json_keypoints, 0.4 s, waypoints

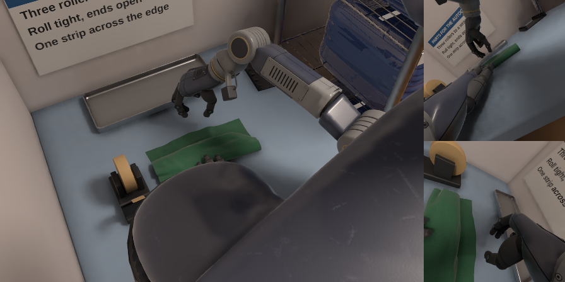R 591 16 896, 5 0 -100, 56 83 3, 36, tips 15 22 124, 24 72 125, 6 72 125, -10 40 66, -21 39 59. L 382 38 809, 45 0 -90, -90 0 -45, 30, tips 55 -104 74, 27 -144 96, 4 -154 101, -18 -145 98, -40 -123 85. Base. Camera -54 265 1643, 57 -25 -78, -44 -90 -3
{"right": {"points": [584.7, 15.8, 1015.6, 575.1, -6.8, 894.9, 606.3, 39.3, 896.6], "thumb": [15.2, 21.6, 124.1], "index": [23.7, 72.4, 125.1], "middle": [6.1, 72.3, 124.9], "ring": [-9.5, 40.1, 66.0], "little": [-21.5, 39.4, 59.5]}, "left": {"points": [328.8, 38.3, 916.2, 359.9, 38.0, 797.6, 404.5, 37.9, 819.8], "thumb": [55.3, -104.1, 74.4], "index": [26.9, -143.8, 96.5], "middle": [4.5, -153.9, 101.1], "ring": [-17.7, -144.6, 97.5], "little": [-40.1, -123.0, 84.8]}, "base": [0.0, 0.0, 0.000]}

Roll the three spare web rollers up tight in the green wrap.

{"right": {"points": [579.1, 18.6, 1004.0, 575.3, -5.8, 883.3, 606.5, 40.5, 885.9], "thumb": [15.3, 21.4, 124.1], "ring": [-9.8, 40.1, 65.8], "little": [-20.9, 38.9, 59.4]}, "left": {"points": [329.0, 38.3, 916.0, 360.0, 38.0, 797.5, 404.1, 38.0, 819.2], "thumb": [55.2, -104.2, 74.3], "index": [26.9, -142.7, 96.8], "middle": [4.5, -153.1, 101.4], "ring": [-17.8, -144.8, 97.4], "little": [-40.0, -122.3, 85.7]}, "base": [-0.1, -0.1, 0.000]}
